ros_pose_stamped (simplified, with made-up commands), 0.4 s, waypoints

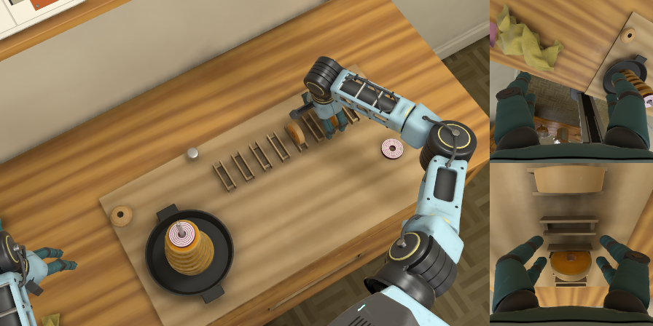R 441 -528 50, -5 -13 -99, 93 -36 0, 80, tips 19 -48 131, 19 48 131, -19 48 131, -19 -48 131. L 596 203 293, 0 0 -100, 0 -100 0, 112, tips 19 66 131, 19 -66 131, -19 -66 131, -19 66 131. Base. Camera 145 127 1408, 25 -29 -92, -78 -62 -2
right_pose: {position: {x: 0.4411, y: -0.5284, z: 0.0499}, orientation: {x: 0.824, y: 0.562, z: -0.058, w: 0.039}}
right_gripper: {position: 0.0801}
right_thumb: {thumb_x: 0.0186, thumb_y: -0.0479, thumb_z: 0.1313}
right_index: {index_x: 0.0186, index_y: 0.0484, index_z: 0.1309}
right_middle: {middle_x: -0.0186, middle_y: 0.0482, middle_z: 0.1309}
right_ring: {ring_x: -0.0186, ring_y: -0.0482, ring_z: 0.1311}
left_pose: {position: {x: 0.5963, y: 0.2026, z: 0.2931}, orientation: {x: -1.000, y: -0.001, z: 0.001, w: 0.001}}
left_gripper: {position: 0.1117}
left_thumb: {thumb_x: 0.0186, thumb_y: 0.0661, thumb_z: 0.1310}
left_index: {index_x: 0.0186, index_y: -0.0661, index_z: 0.1310}
left_middle: {middle_x: -0.0186, middle_y: -0.0661, middle_z: 0.1310}
left_ring: {ring_x: -0.0186, ring_y: 0.0661, ring_z: 0.1310}
base: {forward: 0.0000, left: 0.0000, turn_left: 0.000}

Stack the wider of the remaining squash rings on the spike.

right_pose: {position: {x: 0.4412, y: -0.5284, z: 0.0500}, orientation: {x: 0.824, y: 0.562, z: -0.058, w: 0.039}}
right_gripper: {position: 0.0542}
right_thumb: {thumb_x: 0.0186, thumb_y: -0.0358, thumb_z: 0.1313}
right_index: {index_x: 0.0186, index_y: 0.0348, index_z: 0.1310}
right_middle: {middle_x: -0.0186, middle_y: 0.0351, middle_z: 0.1310}
right_ring: {ring_x: -0.0186, ring_y: -0.0362, ring_z: 0.1311}
left_pose: {position: {x: 0.5963, y: 0.2025, z: 0.2931}, orientation: {x: -1.000, y: -0.001, z: 0.001, w: 0.000}}
base: {forward: 0.0001, left: 0.0000, turn_left: -0.001}
